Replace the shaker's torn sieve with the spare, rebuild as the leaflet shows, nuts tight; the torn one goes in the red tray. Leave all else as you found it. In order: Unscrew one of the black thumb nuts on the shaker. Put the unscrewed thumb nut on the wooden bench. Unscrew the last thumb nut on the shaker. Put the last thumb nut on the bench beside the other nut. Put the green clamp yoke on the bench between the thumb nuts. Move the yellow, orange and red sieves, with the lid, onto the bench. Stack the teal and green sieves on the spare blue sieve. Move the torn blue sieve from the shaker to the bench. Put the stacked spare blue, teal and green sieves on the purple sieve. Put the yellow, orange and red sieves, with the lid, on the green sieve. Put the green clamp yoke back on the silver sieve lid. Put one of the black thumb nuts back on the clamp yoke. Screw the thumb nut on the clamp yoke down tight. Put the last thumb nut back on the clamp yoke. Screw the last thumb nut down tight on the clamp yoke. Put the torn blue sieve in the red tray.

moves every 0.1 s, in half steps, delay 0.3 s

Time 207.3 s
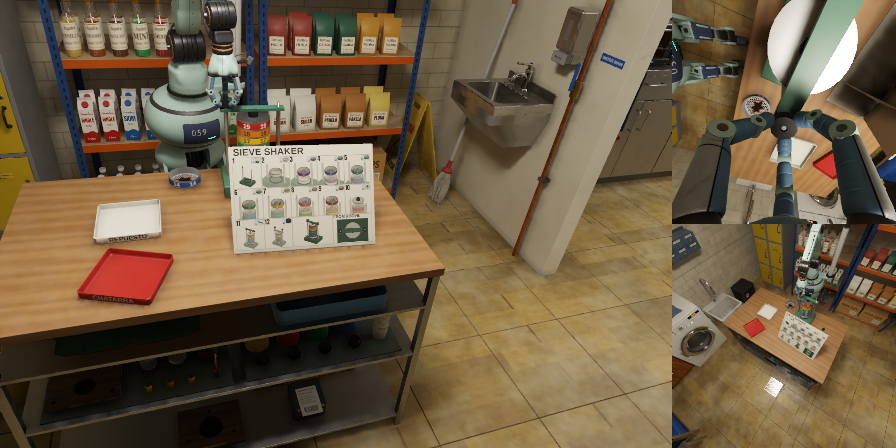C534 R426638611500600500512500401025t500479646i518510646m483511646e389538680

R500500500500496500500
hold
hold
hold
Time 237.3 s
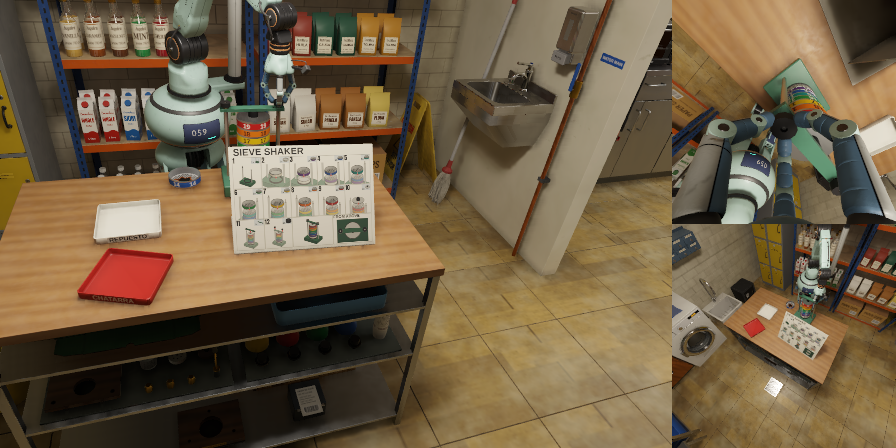C534 R466638622500600500416500446026t500479647i518510646m482511646e406545676

R500500500499608501500
R499500501500568500500
R500500500500524500500
hold
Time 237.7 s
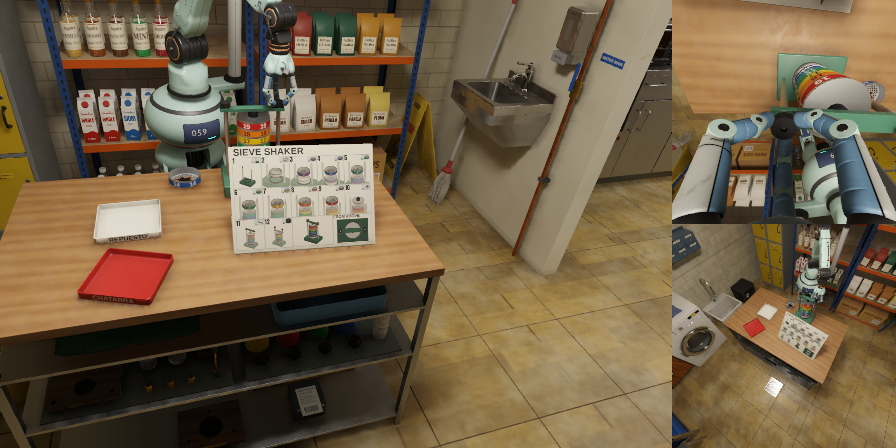C534 R466638622500600500405500531026t500479647i518510646m482511646e405545676

hold
R499500501500498500500t500510496i488493494m511492494
R499500501500494500500t500504499i496497499m504497499
R500500500500490500500t500499500i501501500m499501500
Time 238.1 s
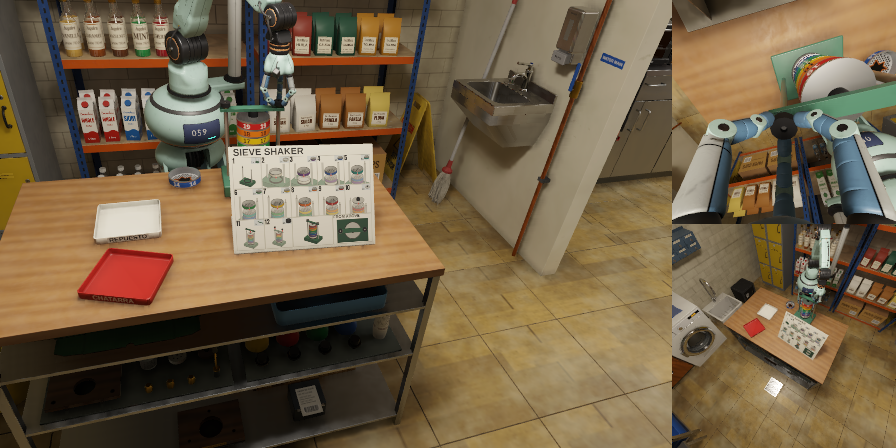C534 R466638622500600500413500549026t500479647i518510646m482511646e406545676

R500500500500482500500t500497500i503502500m498502500
R500500500500444500500t500495500i504502500m496503500
R500500500500404500500t500495500i505502500m496503500
R500500500500386500500i503501500m497502500
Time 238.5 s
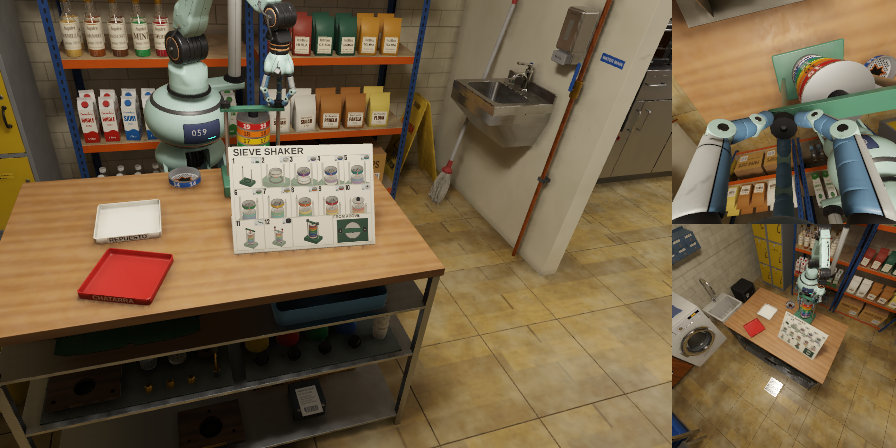C534 R466637622500600500410500544029t500477647i519512647m480511647e405545676

R500500500501384499500
R500500500501386499500t500500499m499500500
R500500500500386500500
R500500500500382500500
